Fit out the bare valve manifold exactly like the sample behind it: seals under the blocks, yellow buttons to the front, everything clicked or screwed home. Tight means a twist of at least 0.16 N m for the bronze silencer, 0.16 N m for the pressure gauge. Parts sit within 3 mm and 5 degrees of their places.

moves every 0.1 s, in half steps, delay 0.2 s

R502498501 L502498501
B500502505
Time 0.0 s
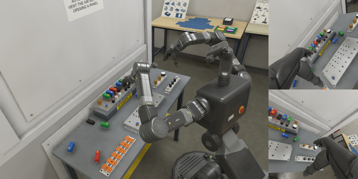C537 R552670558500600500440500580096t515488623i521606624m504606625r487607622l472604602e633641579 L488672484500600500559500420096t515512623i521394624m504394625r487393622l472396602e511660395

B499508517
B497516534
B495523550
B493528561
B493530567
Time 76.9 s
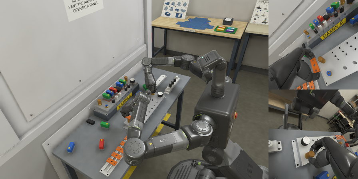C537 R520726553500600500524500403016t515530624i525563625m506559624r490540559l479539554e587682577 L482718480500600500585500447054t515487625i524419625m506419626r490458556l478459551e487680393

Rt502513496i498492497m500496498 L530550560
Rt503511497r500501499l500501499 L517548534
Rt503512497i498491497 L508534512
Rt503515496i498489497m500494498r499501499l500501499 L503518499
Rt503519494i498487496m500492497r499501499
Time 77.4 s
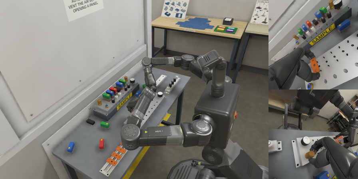C537 R520726553500600500524500403017t515530624i524564625m506560624r490541557l478541551e587682577 L489727495500600499585500447054t515487625i524419625m506419626r490458556l478459551e485685407

hold
Rt503518494i498488496m500493497
Rt503516495i498489497m500494497
R506498501500522500500r500501500 L502502501
R508498502500554500500t503515495 L499506502498502499500
R507500503500586500500i499490497m500495498e583498536 L501510503
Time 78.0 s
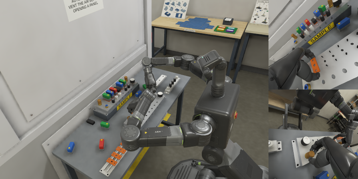C537 R520726553500600500523500403016t515530624i524563626m506559624r490542556l478541551e588683577 L489729495500600500585500447054t515487625i524419625m506419626r490458556l478459551e485686407

R507500503500606500500t505514496i499491497e595492537 L502510501497500501500
R508500502500614500500e600486531 L503510499e498500504
R506500501499616502500e595482524 L503508499
R507498499499608502500e577470513 L503504499
R508498497497596501500t506514496
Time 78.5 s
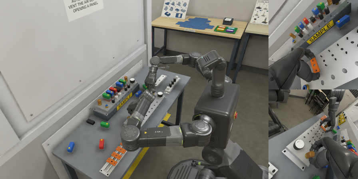C537 R520726553500600501445501416016t513530624i524563626m506560625r490543556l478541551e609680585 L488732496500600498585499447054t515488625i524419625m506419626r490458556l478459551e485686407

R506500496497590501500e535466501
R504500495499586502500
R505500494500584500500e501460494
R505500494500584500500e486464492
R503500493500588500500e469474490 Lt501487499i499505500r500499499l500499500
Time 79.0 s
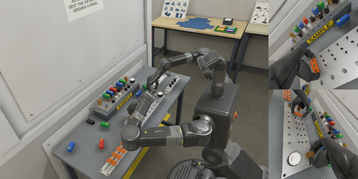C537 R521726554500600500402500482016t514530624i524563626m506560625r490543556l478541551e618671585 L489732496500600498585499447054t514488624i524419625m506419626r490458556l478459551e485686407

R503500493500594500500t506514496i498489496m500494497e450478488
R501500494498600499500e429476483
R499500493500610500500 Lm500507498
R499498493500616500500t506516495i497489496m499493497e392476462
R499498493500618500500t506519494i497488496
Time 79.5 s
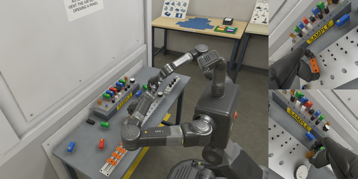C537 R521726554500600499419500559016t515530624i524563625m506560624r490543556l478541551e605665582 L489732496500600498585499447054t514487625i523419626m506419626r490457556l478458551e485686407

R498498495500612500500m500493497
R498498495503596499500t506521493i498487496m500493497e418484454
R497498497503568499500e443472456
R497498497502534501500 Lt502486499i500506500
R496498498
